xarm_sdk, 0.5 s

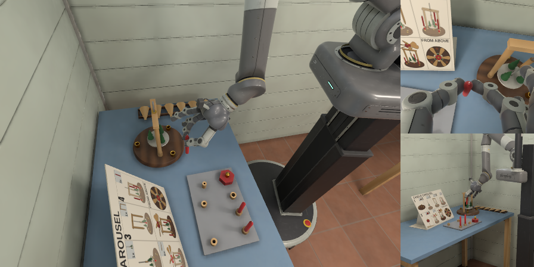R 562 119 214, 66 25 -71, 36 -93 0, 6, tips 0 -15 175, 30 95 176, 0 14 177, -30 95 176. Base. Camera 548 573 774, -4 -65 -76, -100 -1 6
arm.set_servo_cartesian([562.1, 118.9, 214.5, -179.8, -44.9, 20.9])
arm.set_gripper_position(35)
arm.move_thumb(0.0, -15.2, 174.5)
arm.move_index(30.3, 95.0, 175.9)
arm.move_middle(0.0, 14.4, 176.9)
arm.move_ring(-30.3, 95.2, 175.8)
base.move(0.0, 0.0, 0.0)

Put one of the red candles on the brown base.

arm.set_servo_cartesian([622.2, 63.9, 149.6, -180.1, -44.8, 4.6])
arm.set_gripper_position(0)
arm.move_thumb(0.0, 6.0, 164.2)
arm.move_index(30.3, 94.7, 176.1)
arm.move_middle(0.0, -20.5, 157.9)
arm.move_ring(-30.3, 94.8, 175.9)
